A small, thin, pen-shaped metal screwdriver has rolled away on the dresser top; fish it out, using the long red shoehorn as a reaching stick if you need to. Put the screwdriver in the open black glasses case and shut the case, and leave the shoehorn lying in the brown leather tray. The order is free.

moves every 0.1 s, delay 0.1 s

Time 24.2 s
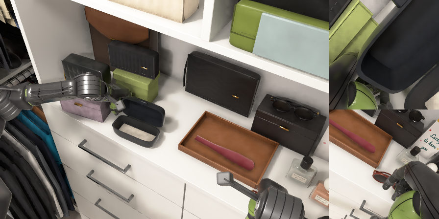C545 R551671340487599506553502584032t515514624i515580626m506544574r490540566l479539559e516663260 L464703451498599510441507420000t517464606i519445608m506457574r490460566l479461560e375677431

Lt501498498i501503498m500500497r500500497l500500497
L499500499l501500497
L499500500t500497499i500504498m500500497r500500497
L499500500m500500497r500500497l501499497
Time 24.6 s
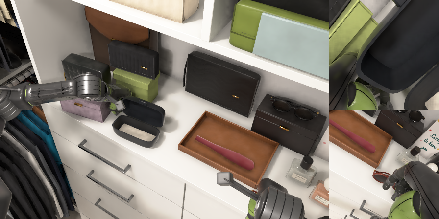C545 R551671340487599505553502584032t515514624i515580626m506544574r490540566l479539559e516663260 L464704451498599510441507420000t518464605i519446607m506457572r490460563l479461557e375677431

L498501500m500500497r500500497
Lm500500497r500500497l500500498
Lm500500497l500500498
Lm500500497r500499498
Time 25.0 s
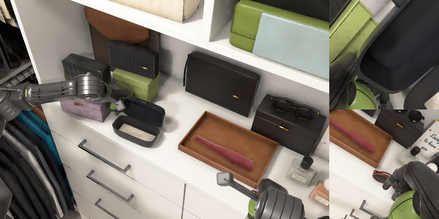C545 R551671340487599506553502584032t515514624i515580626m506544574r490540566l479539559e516663260 L464704451498599510441507420000t518464605i519446607m506457568r491460560l479460554e375677431

hold
Lm500499498l500499499
Lr499499499
L498499500t500497499l500499499
L497498500501499500500t500495498i501505497r499499499l500499499
L496496499502499500500m500500499r500499499
